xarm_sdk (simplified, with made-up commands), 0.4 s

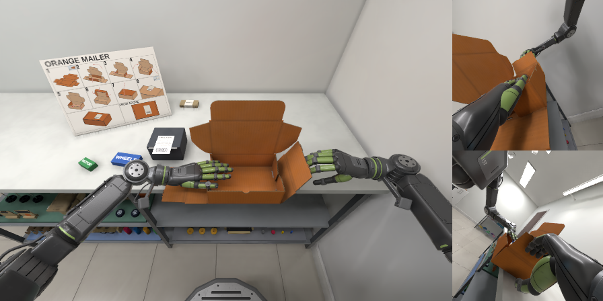R 417 -260 882, 13 72 -68, 2 68 73, 59, tips 15 10 124, 21 84 126, 4 84 125, -12 84 121, -28 86 109. L 414 60 806, -2 -54 -84, -22 83 -52, 28, tips 54 -104 75, 26 -141 100, 4 -153 102, -17 -145 97, -40 -123 85. Base. Head 0 47. Camera 100 -1 1338, 68 0 -73, 0 -100 0
right.set_servo_cartesian([417.4, -259.9, 881.5, 132.7, 4.4, 173.5])
right.set_gripper_position(525)
right.move_thumb(15.2, 9.7, 124.4)
right.move_index(21.3, 83.7, 125.6)
right.move_middle(4.2, 84.2, 124.9)
right.move_ring(-12.3, 84.3, 121.4)
right.move_little(-27.7, 86.4, 109.0)
left.set_servo_cartesian([414.2, 60.1, 805.9, -148.5, -7.6, -169.5])
left.set_gripper_position(248)
left.move_thumb(53.8, -104.3, 74.8)
left.move_index(26.3, -141.4, 99.7)
left.move_middle(4.4, -153.2, 102.1)
left.move_ring(-17.2, -145.1, 97.3)
left.move_little(-40.0, -123.2, 84.7)
base.move(0.0, 0.0, 0.0)
head.move(0.0, 46.9)

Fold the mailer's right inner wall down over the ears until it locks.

right.set_servo_cartesian([424.4, -210.7, 889.7, 129.9, 6.8, 170.4])
right.move_thumb(15.3, 9.4, 124.4)
right.move_index(21.5, 83.6, 125.7)
right.move_middle(4.2, 84.7, 125.2)
right.move_ring(-12.4, 84.2, 121.4)
right.move_little(-27.8, 86.2, 109.0)
left.set_servo_cartesian([411.3, 60.4, 797.5, -149.6, -8.8, -169.5])
left.set_gripper_position(259)
left.move_thumb(55.4, -103.1, 75.5)
left.move_index(26.7, -143.7, 96.2)
left.move_middle(4.0, -152.6, 102.4)
left.move_ring(-18.0, -144.8, 98.1)
left.move_little(-38.9, -117.3, 90.5)
base.move(0.0, -0.1, 0.0)
